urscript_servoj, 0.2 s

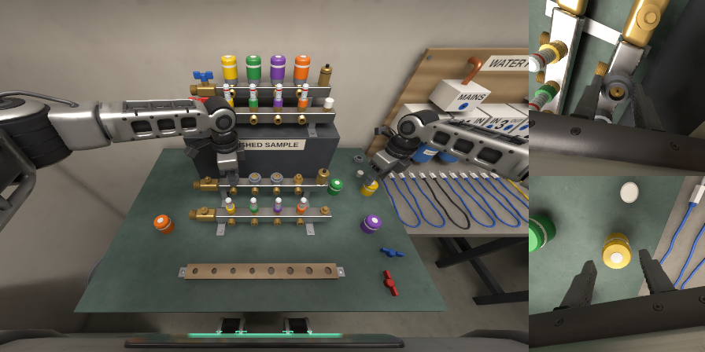R joints 67 56 -80 78 79 -78 -3, 487 -372 876, 1 0 -100, 43 -90 1, 56. L joints 83 27 -97 90 84 -79 163, 463 97 916, 0 0 -100, 99 17 0, 37. Torso joints 463. Base. Head 0 50. Camera 116 0 1331, 64 0 -77, 0 -100 0
servoj([1.1647, 0.9794, -1.3998, 1.3639, 1.3788, -1.3573, -0.0543]) # right
rq_move(126) # right
servoj([1.4445, 0.4791, -1.6994, 1.5737, 1.4586, -1.3866, 2.8519]) # left
rq_move(169) # left
set_torso([0.463])
set_base([0.000, 0.000, 0.0000])
set_head([-0.0002, 0.8740])

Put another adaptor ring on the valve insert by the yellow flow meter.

servoj([1.4510, 0.4799, -1.7113, 1.5792, 1.4589, -1.3762, 2.4098]) # left
rq_move(192) # left
set_base([0.000, 0.000, -0.0001])
set_head([-0.0006, 0.8715])
